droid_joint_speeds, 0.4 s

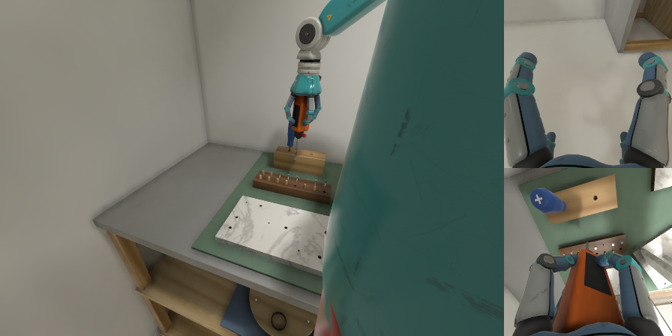R joints 40 111 -73 94 -69 57 38, 290 -652 235, 1 0 -100, -66 75 -1, 37, tips 0 -26 122, 24 0 122, 0 24 122, -26 0 122. L joints 36 58 -81 99 68 35 32, 462 171 183, 64 -77 -1, -53 -43 -74, 126, tips 0 86 115, 86 0 115, 0 -86 115, -86 0 115. Torso joints 619. Base. Head -59 30. Camera 122 -78 399, 45 -74 -50, -86 -51 0

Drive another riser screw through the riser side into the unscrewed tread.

[0.02, -0.05, 0.08, 0.26, -0.20, 0.02, -0.12, 0.83, 0.000, 0.000, 0.000, 0.000, 0.000, 0.000, 0.000, 0.000, 0.000, 0.000, 0.000, 0.000, 0.00, 0.00, 0.00, 0.00, 0.00, 0.00, 0.00, 0.00, 0.000, 0.000, 0.000, 0.000, 0.000, 0.000, 0.000, 0.000, 0.000, 0.000, 0.000, 0.000, 0.000, 0.000, 0.000, 0.000, 0.00, 0.00]
